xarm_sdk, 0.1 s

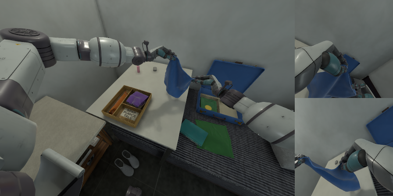R 818 -76 250, 21 93 -30, 98 -21 2, 0, tips 22 49 154, 32 65 156, 7 61 153. L 844 108 371, 12 -96 -26, -99 -11 -4, 0, tips 18 -48 153, 30 -63 154, 4 -63 156. Base. Head 22 49. Camera 173 29 688, 61 25 -75, 37 -93 0
right.set_servo_cartesian([818.1, -75.8, 249.9, 175.5, -72.7, 82.3])
right.set_gripper_position(0)
right.move_thumb(21.8, 49.2, 154.4)
right.move_index(31.8, 64.6, 155.6)
right.move_middle(6.6, 61.4, 153.4)
left.set_servo_cartesian([843.8, 107.8, 370.5, -170.3, -74.6, -92.8])
left.set_gripper_position(0)
left.move_thumb(18.1, -47.8, 153.1)
left.move_index(30.4, -62.6, 154.4)
left.move_middle(3.7, -63.2, 156.3)
base.move(0.0, 0.0, 0.0)
head.move(21.9, 48.7)

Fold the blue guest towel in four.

right.set_servo_cartesian([823.4, -81.7, 259.2, 175.4, -70.5, 86.8])
right.set_gripper_position(1)
right.move_thumb(25.0, 83.2, 139.9)
right.move_index(28.2, 41.3, 145.7)
right.move_middle(6.7, 53.7, 150.0)
left.set_servo_cartesian([846.4, 111.1, 366.5, -170.3, -74.6, -93.8])
left.move_thumb(25.0, -77.2, 141.0)
left.move_index(28.6, -43.9, 145.5)
left.move_middle(6.5, -50.5, 149.3)
